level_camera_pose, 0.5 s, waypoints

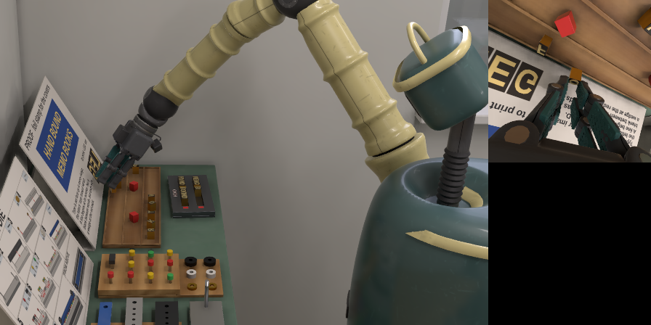R -287 927 1802, -54 82 -19, 33 0 -94, 16. Base. Camera 997, 2 43 90, 100 -5 0
R428732700446582481533500406016 B500500500

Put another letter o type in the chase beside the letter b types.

R447726701455582463570507429000
